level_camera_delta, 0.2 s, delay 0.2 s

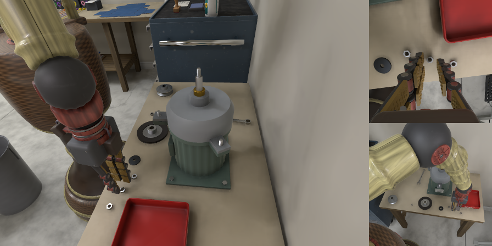R -192 424 274, 0 100 0, -23 0 -97, 22. Camera 1191, -4 66 75, 100 6 0

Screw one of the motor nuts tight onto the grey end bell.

R500504501500527500500
